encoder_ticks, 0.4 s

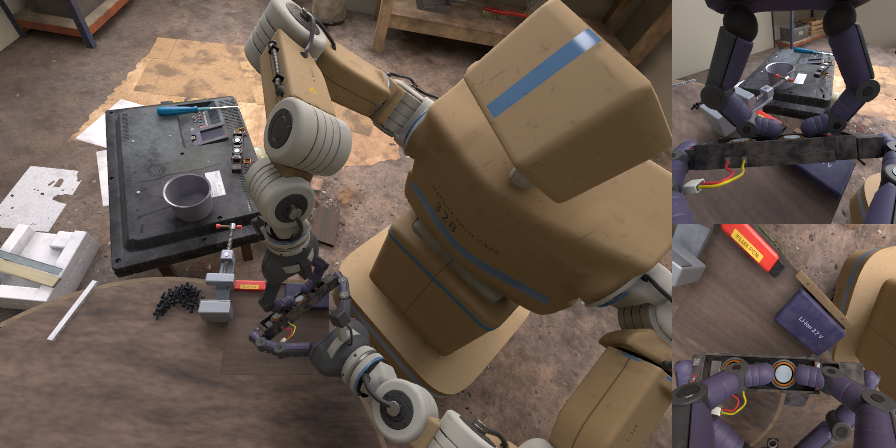R joints 150 17 -105 92 -71 36 -12, 484 -110 590, 0 21 -98, -100 -2 -1, 16, tips 0 -17 130, 0 16 131. L joints 90 10 -47 89 -65 0 152, 491 -103 586, 1 -91 -40, -100 -1 0, 126, tips 0 88 137, 0 -85 138. Torso joints 13. Camera 624 52 1121, -45 -37 -82, -76 64 13
3757,2243,848,3092,1242,2461,1913,16,0,-17,130,0,16,131,3071,2166,1518,3064,1312,2046,3783,126,0,88,137,0,-85,138,13

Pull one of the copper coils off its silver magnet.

3772,2244,827,3094,1259,2475,1915,1,0,-13,129,0,11,129,3070,2166,1517,3062,1313,2046,3781,126,0,53,149,0,-30,148,13
